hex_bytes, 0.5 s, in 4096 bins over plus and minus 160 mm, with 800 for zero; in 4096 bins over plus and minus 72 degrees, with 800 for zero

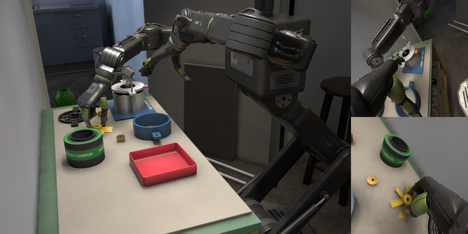R -274 455 1062, 0 100 0, -67 0 -74, 16, tips 18 24 124, 15 66 125, 7 45 63, -10 44 55, -22 42 50. L -38 336 1134, -1 100 1, 79 1 -61, 96, tips 15 36 106, 21 -130 107, 4 -130 108, -13 -131 104, -31 -124 85. Base. Camera 486, -2 38 93, 100 4 0

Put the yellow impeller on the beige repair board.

7FF8077FA8057FF801A967D979E7FF7FF8778017F37F78778037D38638057EB848800800800800800800000800800800800800800800800800800800800800800800800800800
